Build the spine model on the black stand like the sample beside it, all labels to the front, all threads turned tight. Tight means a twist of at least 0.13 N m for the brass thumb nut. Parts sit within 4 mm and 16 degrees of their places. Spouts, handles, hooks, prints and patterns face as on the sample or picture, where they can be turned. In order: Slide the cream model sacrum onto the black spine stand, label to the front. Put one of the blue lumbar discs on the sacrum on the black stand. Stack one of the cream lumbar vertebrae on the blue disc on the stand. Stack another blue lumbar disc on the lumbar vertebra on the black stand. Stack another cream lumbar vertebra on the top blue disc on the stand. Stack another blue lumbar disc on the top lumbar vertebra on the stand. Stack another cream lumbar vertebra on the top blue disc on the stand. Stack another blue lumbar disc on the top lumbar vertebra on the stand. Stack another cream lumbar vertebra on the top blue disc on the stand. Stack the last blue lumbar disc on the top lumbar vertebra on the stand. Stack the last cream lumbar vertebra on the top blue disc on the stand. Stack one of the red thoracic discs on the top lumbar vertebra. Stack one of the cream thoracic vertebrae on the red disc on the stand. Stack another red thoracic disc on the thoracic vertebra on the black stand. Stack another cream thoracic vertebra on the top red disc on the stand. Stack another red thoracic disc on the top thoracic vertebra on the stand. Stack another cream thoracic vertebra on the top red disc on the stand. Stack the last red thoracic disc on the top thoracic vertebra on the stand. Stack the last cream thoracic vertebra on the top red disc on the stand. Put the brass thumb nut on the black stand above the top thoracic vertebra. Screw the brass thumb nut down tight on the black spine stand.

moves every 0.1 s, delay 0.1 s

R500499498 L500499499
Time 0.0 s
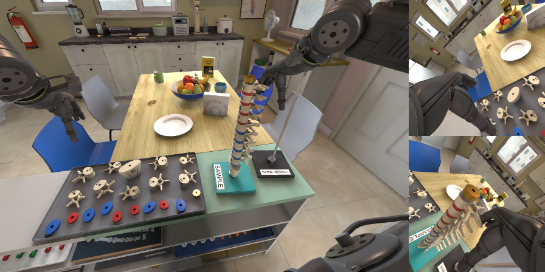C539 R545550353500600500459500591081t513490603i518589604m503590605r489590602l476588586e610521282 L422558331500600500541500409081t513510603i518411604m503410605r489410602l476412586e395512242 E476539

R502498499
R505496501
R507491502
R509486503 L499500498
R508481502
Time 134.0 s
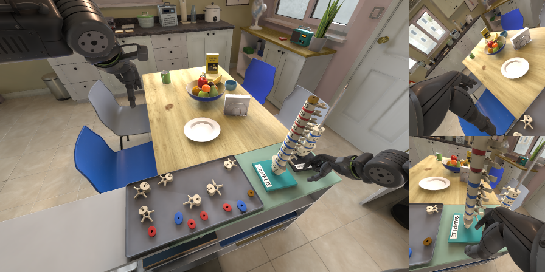C544 R586619326454589496517513598025t513513604i513565605m505536563r492533556l482532550e627537246 L453556349500600500514500401081t513510603i518411604m503410605r489410602l476412586e403510272 E492544

R415522476503465501500
R414522479503466502500
R413521482504466502500
R413521485504467503500
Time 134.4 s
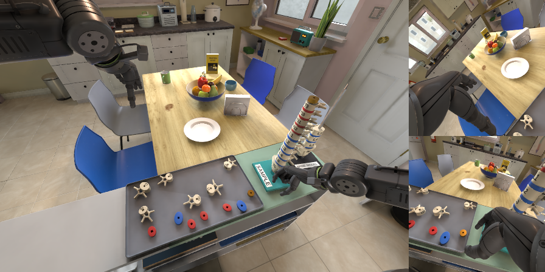C544 R560626318458589481479510597025t513513604i513565605m505536563r492533556l482532550e628547253 L453556349500600500514500401081t513510603i518411604m503410605r489410602l476412586e403510272 E492544

R414521488504468503500e480570543
R413521491503469504500
R413520493503469503500
R412520494503469503500
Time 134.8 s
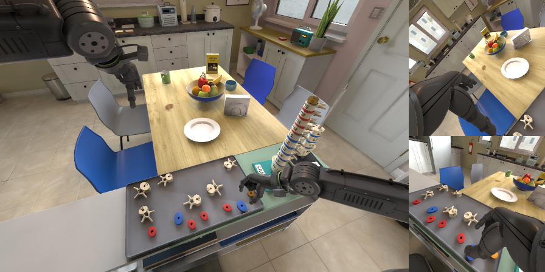C544 R533633314464588471447506584025t513513604i513565605m505536563r492533556l482532550e623569265 L453556349500600500514500401081t513510603i518411604m503410605r489410602l476412586e403510272 E492544

R413520496503469503500
R413520498503470503500
R415520499503470502500
R418519500503471502500
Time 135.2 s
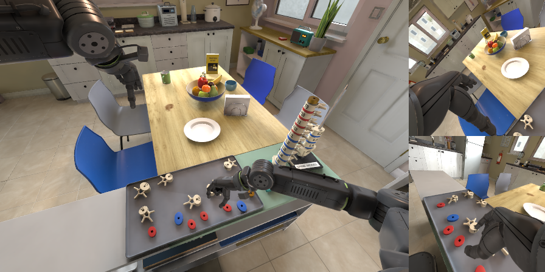C544 R507640313472588462422502562025t513513604i513565605m505536563r492533556l482532550e607589281 L453556349500600500514500401081t513510603i518411604m503410605r489410602l476412586e403510272 E492544

R427517500503473501500e427522540
R438515500503476500500
R454514498503480500500
R468512496502484500500
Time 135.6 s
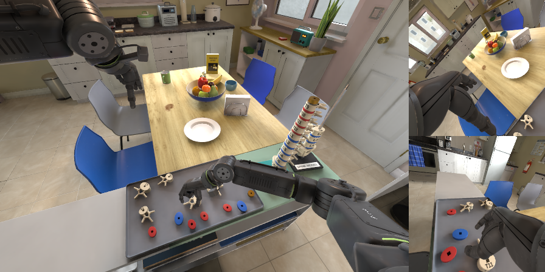C544 R485646313484589457407500536025t513513604i513565605m505536563r492533556l482532550e584598294 L453556349500600500514500401081t513510603i518411604m503410605r489410602l476412586e403510271 E492544

R482508496502489500500
R491504497
hold
hold
